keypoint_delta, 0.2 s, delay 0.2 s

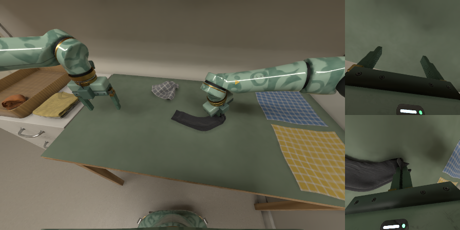R 220 408 354, 40 89 21, 78 -45 43, 4. L -273 332 321, 1 100 -1, 100 -1 3, 100. Base. Head 0 50. Camera 1253, 0 77 64, 100 0 0

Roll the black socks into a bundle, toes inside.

R470513483536479520526478514 L500500500500500500500500500 B500500500
